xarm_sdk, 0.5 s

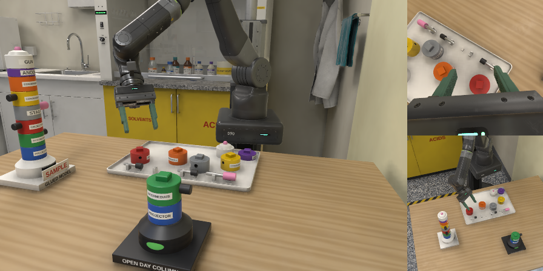R 487 -327 116, 50 30 -81, 46 -89 -4, 70. Base. Camera 1275 -80 331, -95 -8 -28, -9 100 1
arm.set_servo_cartesian([487.1, -327.0, 116.1, -177.1, -35.7, 25.9])
arm.set_gripper_position(540)
base.move(0.0, 0.0, 0.0)

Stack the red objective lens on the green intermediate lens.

arm.set_servo_cartesian([465.3, -344.0, 71.5, -179.6, -35.9, 35.3])
base.move(-0.1, -0.1, 0.0)
